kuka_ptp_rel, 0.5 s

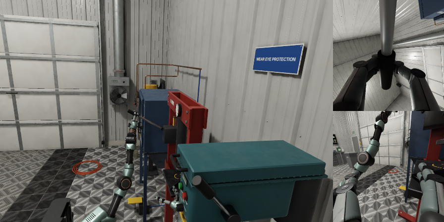R joints 103 -23 20 -78 89 -149, 496 218 30, -48 87 9, 88 48 2, 126, tips 0 -75 146, 12 74 147, -12 74 146. L joints 144 29 28 -56 -14 -35, 303 688 468, 15 62 77, -33 76 -56, 1, tips 0 8 143, 12 -7 145, -12 -14 145. Torso joints 142. Camera 252 -924 901, 19 95 -25, 98 -18 4

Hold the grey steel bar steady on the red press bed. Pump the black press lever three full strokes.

R: PTP_REL {A1 -0.32, A2 0.09, A3 0.60, A4 -0.05, A5 0.02, A6 0.30}
L: PTP_REL {A1 -0.05, A2 -0.14, A3 0.12, A4 0.05, A5 -0.10, A6 -0.08}
L: GRIP(0.0)
L: SET_thumb({thumb_x 0.0, thumb_y -9.0, thumb_z -6.6})
L: SET_index({index_x 0.0, index_y 7.9, index_z -4.0})
L: SET_middle({middle_x 0.0, middle_y 9.0, middle_z -4.0})
